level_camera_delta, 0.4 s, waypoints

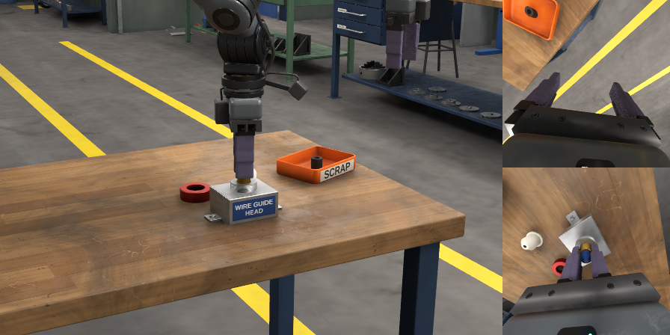R -12 410 1267, 0 100 0, 11 0 -99, 21. L 298 289 1597, 0 100 0, 46 0 89, 94. Base. Camera 491, 0 31 95, 100 0 0

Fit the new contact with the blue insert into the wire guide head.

R499509500500500500479 L500500500 B500500500
